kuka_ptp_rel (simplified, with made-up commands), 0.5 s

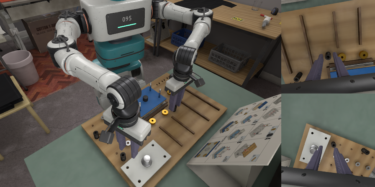R joints 95 20 -90 38 -89 95 -98, 638 -257 103, 0 0 -100, -91 -42 0, 38. L joints 96 10 -98 70 -82 86 -110, 530 33 54, 0 0 -100, 21 -98 0, 34. Torso joints 331. Base. Camera 890 -369 619, -62 38 -69, 51 86 1

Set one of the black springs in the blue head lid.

R: PTP_REL {A1 -0.01, A2 -0.06, A3 -0.01, A4 -0.11, A5 0.00, A6 0.00, A7 -0.05}
L: PTP_REL {A1 -0.44, A2 -0.04, A3 -0.23, A4 -0.07, A5 -0.28, A6 -0.38, A7 -0.04}
L: GRIP(14.6)
